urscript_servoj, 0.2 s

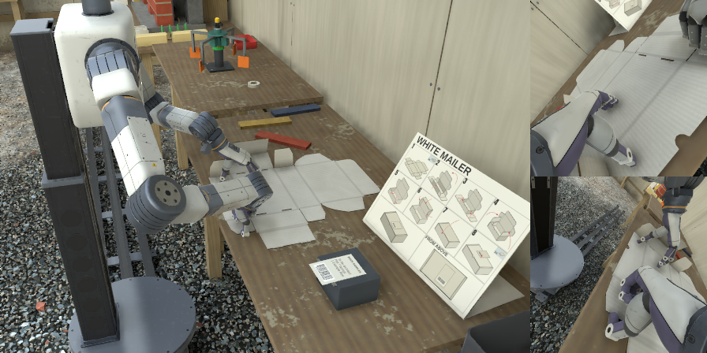R joints 12 59 -44 105 88 -56 -72, 355 -241 -1, 0 -1 -100, -4 100 -1, 11, tips 17 14 108, 20 35 72, 6 43 74, -10 40 66, -21 39 60. L joints 15 18 -61 110 -7 -74 48, 406 -17 15, 3 0 -100, -95 30 -3, 96, tips 13 13 123, 21 -106 124, 3 -106 125, -12 -107 122, -28 -104 102. Torso joints 762. Base. Camera 103 -1384 883, 23 82 -52, 96 -27 1
servoj([0.2070, 1.0285, -0.7729, 1.8247, 1.5288, -0.9805, -1.2637]) # right
rq_move(227) # right
set_thumb([0.017, 0.014, 0.108]) # right
set_index([0.020, 0.035, 0.072]) # right
set_middle([0.006, 0.043, 0.074]) # right
set_ring([-0.010, 0.040, 0.066]) # right
set_little([-0.021, 0.039, 0.060]) # right
servoj([0.2558, 0.3156, -1.0664, 1.9168, -0.1196, -1.2908, 0.8464]) # left
rq_move(0) # left
set_thumb([0.013, 0.013, 0.123]) # left
set_index([0.021, -0.106, 0.124]) # left
set_middle([0.003, -0.106, 0.125]) # left
set_ring([-0.012, -0.107, 0.122]) # left
set_little([-0.028, -0.104, 0.102]) # left
set_torso([0.762])
set_base([0.000, 0.000, 0.0000])

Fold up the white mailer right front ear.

servoj([0.2249, 1.0389, -0.7651, 1.8696, 1.5303, -0.9988, -1.2162]) # right
rq_move(235) # right
set_thumb([0.016, 0.016, 0.106]) # right
set_ring([-0.010, 0.040, 0.065]) # right
servoj([0.2610, 0.3116, -1.0644, 1.8906, -0.0848, -1.2859, 0.8363]) # left
set_thumb([0.016, 0.012, 0.123]) # left
set_middle([0.006, -0.109, 0.126]) # left
set_ring([-0.012, -0.107, 0.121]) # left
set_base([0.000, 0.000, 0.0003])
